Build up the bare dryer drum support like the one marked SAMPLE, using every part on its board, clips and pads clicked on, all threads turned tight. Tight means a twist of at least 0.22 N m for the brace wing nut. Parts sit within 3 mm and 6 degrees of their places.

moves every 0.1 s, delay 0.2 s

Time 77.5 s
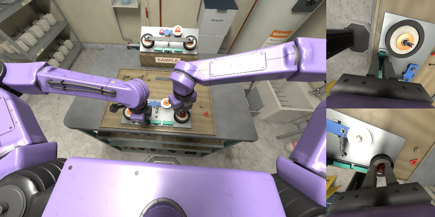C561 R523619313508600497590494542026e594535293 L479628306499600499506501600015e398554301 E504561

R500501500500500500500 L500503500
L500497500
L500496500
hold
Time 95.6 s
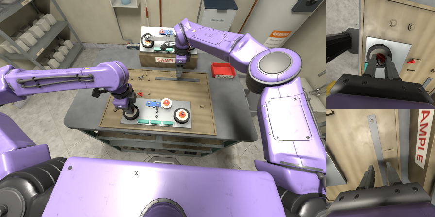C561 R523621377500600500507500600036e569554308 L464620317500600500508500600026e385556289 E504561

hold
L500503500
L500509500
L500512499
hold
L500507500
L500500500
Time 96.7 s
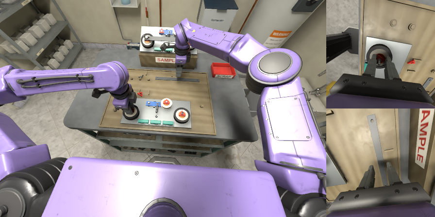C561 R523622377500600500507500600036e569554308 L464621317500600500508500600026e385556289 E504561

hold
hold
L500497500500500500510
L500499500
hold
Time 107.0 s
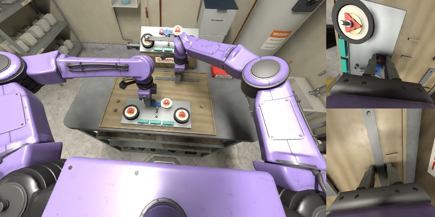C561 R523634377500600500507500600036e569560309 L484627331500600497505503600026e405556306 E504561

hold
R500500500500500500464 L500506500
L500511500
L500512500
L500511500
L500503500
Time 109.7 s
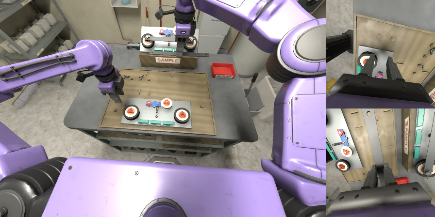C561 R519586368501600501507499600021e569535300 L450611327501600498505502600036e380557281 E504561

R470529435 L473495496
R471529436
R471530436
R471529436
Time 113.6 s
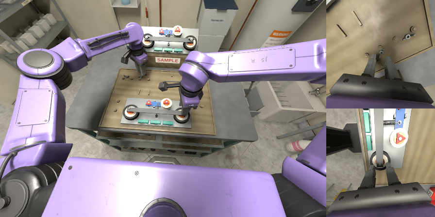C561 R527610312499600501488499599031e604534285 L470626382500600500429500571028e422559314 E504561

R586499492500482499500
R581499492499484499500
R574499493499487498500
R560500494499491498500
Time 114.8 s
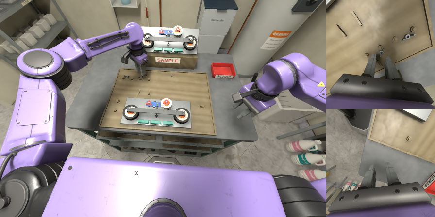C561 R579609308500600500456500590031e635557246 L470626382500600500429500571028e422559314 E504561

L499514500500499499500
L498520500
L499520500
L499516500
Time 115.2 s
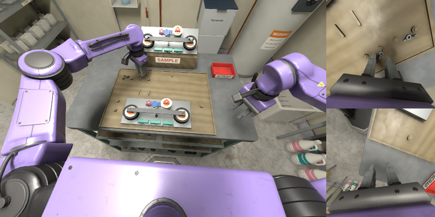C561 R579609308500600500456500590031e635557246 L470628382500600500429500570028e422560314 E504561

L500511500
hold
R500500500
hold
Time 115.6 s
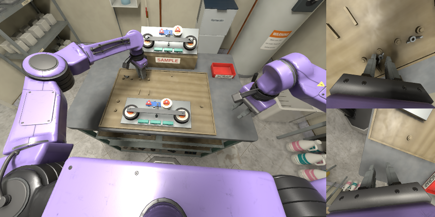C561 R579609308500600500456500590031e635557246 L470633382501600500429500570028e422562315 E504561

hold
L500500500500500500472
hold
hold
hold
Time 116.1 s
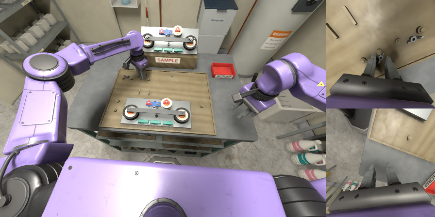C561 R579609308500600500456500590031e635557246 L470634382501600500429500570015e422562315 E504561

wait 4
L501490498
L504480494e496492498
L515473482
L528472467500501500500
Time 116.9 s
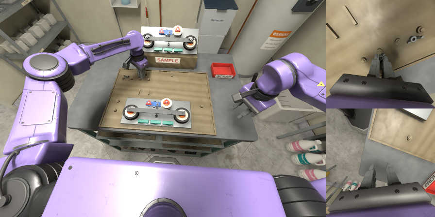C561 R579609308500600500456500590031e635557246 L470633382501600500429500570012e422562315 E504561

L539475454500502501500
L546479446499503500500e500478495
L549482441499504500500e504480496
L550484440499504500500e509481497
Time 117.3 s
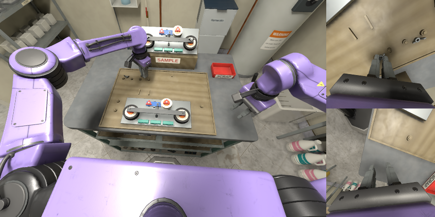C561 R579609308500600500456500590031e635557246 L477625374501600501429500571012e420556313 E504561

L550484439499504500500e514480498
L550485439499504500500e519480498
L551485439499504500500e523480498
L551484439499504500500e528480498
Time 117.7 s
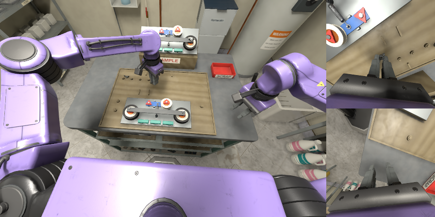C561 R579609308500600500456500590031e635557246 L492619356500600501432500574012e422549312 E504561

L551484439499504500500e531480497
L550485439499504500500e534480496
L548486442500504500500e536482495
L545488446e536484495
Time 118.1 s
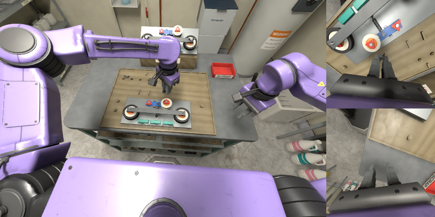C561 R579609308500600500456500590031e635557246 L509614337500600500435500576012e430543311 E504561

L537493454
L529496465
L517499478
L509499489
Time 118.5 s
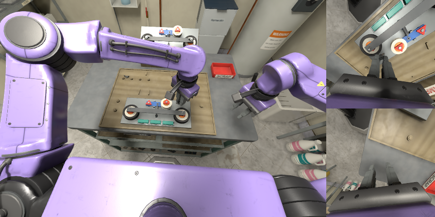C561 R579609308500600500456500590031e635557246 L523611320500600501438499578012e442538310 E504561

hold
hold
hold
L500500500
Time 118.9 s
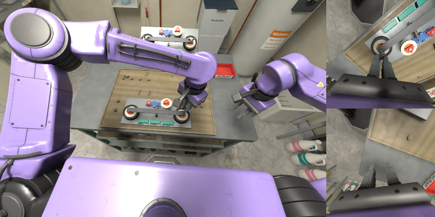C561 R579609308500600500456500590031e635557246 L527610315500600500438500579012e446536309 E504561

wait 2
L496505497
L494510495
L493513495
L495513497
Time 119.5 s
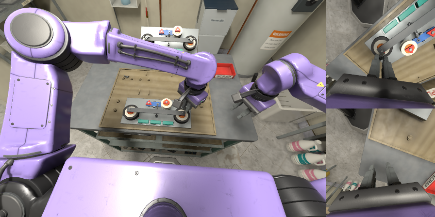C561 R579609308500600500456500590031e635557246 L527611314500600500438500579012e446536309 E504561

L498512499
L499511499
L500509500e500507503
hold
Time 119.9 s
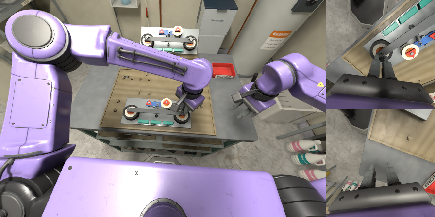C561 R579609308500600500456500590031e635557246 L526615313500600500438500579012e445537310 E504561

hold
hold
hold
L500503500500500500510
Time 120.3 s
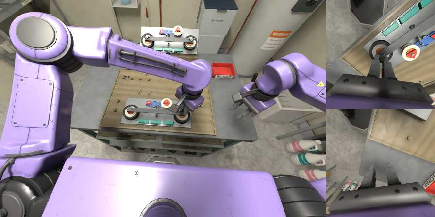C561 R579609308500600500456500590031e635557246 L526616313500600500438500579012e445538310 E504561

hold
hold
hold
hold
hold
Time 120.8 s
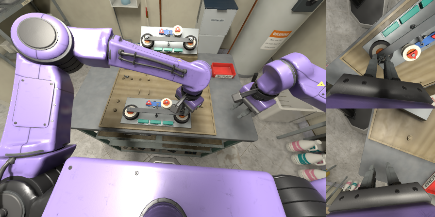C561 R579609308500600500456500590031e635557246 L526617313500600500438500579022e445539310 E504561

R495500500 L500494500
R486500501 L499485501
R471499502500501500500 L490479509500502500500
R455498503500502500500 L475480521500505500500
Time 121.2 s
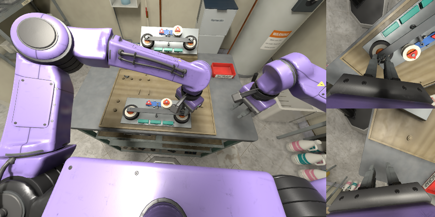C561 R579609308500600500456500590031e635557246 L526616313500600500438500579022e445538310 E504561

R439498504500503500500 L459488535500509500500e459507502
R428498505500503500500 L446497547500513500500e449516504
R420499506500504500500 L440507551500516500505e447524504
R419499505500504501500 L439513553500519500500e448528502
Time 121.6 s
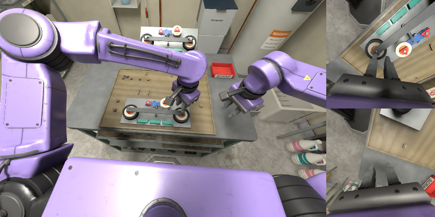C561 R567609309501600500458500591031e630547255 L520610319500600501442500581022e438537310 E504561

R422499504500504502500 L439514553500521500500e450530499
R427499503500503502500 L439515553500523501500e456530497
R437499502 L438515553500524501500e460529495
R449499502 L438516553501524501500e467528495
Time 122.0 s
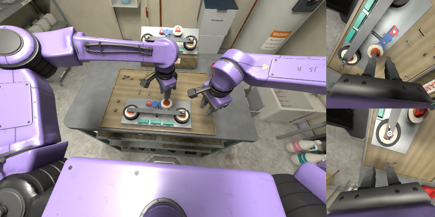C561 R544608311502600500462501592031e616535274 L502613334501600500458501591027e422545310 E504561

R465499501500501502500 L438515553501524501500e470528494
R481499501 L439515553501523501500
L439514553501522500500
L439515553500521500500
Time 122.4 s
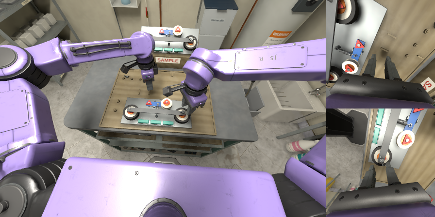C561 R526608311501600500463501593031e602531285 L483618351501600500484501599027e411554309 E504561

R499500500 L440514552500518500500
L444514549501515501500e497519501
L452512542501511501500
L463509533501507501500
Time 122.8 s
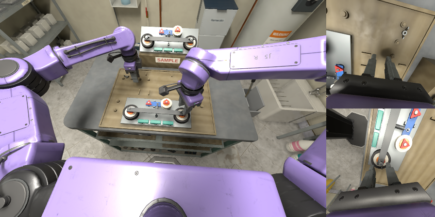C561 R524608312500600500464500593031e601531286 L463622368501600499507501600027e405561307 E504561

L475506522
L487503512501502500500
hold
hold
